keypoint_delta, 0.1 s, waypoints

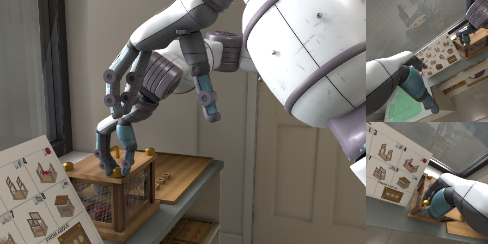R -154 355 1040, 4 100 -3, -86 5 51, 17, tips 21 39 153, 33 78 154, 9 76 154. L -26 133 665, 0 100 -1, 94 0 -33, 119, tips 21 14 152, 30 -130 154, 6 -130 154. Base. Camera 543, 0 23 97, 100 0 0

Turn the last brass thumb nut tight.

R501499498471502497519500503t501507498i499496499m501496499 L500500500500501500500500500 B500500500
